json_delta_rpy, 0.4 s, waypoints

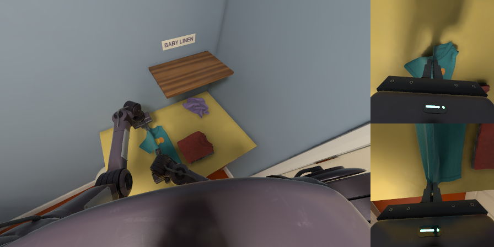R 263 50 84, 0 -2 -100, 29 -96 2, 4. L 576 153 83, 3 -10 -99, 29 -95 10, 4. Base. Camera 124 -12 765, 54 -10 -83, -18 -98 0

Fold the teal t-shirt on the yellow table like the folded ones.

{"right": {"position": {"x": 9.3, "y": -29.2, "z": 31.7}, "rotation": {"roll": -1.4, "pitch": -0.2, "yaw": 0.0}, "grip": 0.01}, "left": {"position": {"x": 9.9, "y": -29.0, "z": 31.1}, "rotation": {"roll": -3.5, "pitch": -1.2, "yaw": 0.0}, "grip": 0.01}, "base": {"forward": 0.1, "left": -0.1, "turn_left": 0.0}}
